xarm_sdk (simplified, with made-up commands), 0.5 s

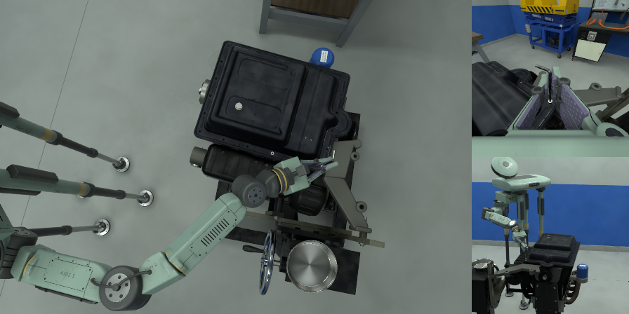R 511 830 1029, 24 92 -32, 97 -25 0, 4. Camera 476 552 1885, -14 9 -99, 56 83 0
arm.set_servo_cartesian([510.9, 830.2, 1028.6, -179.9, -71.5, 75.5])
arm.set_gripper_position(28)

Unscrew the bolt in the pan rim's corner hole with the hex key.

arm.set_servo_cartesian([507.7, 832.4, 1028.7, -179.6, -71.4, 45.3])
arm.set_gripper_position(0)
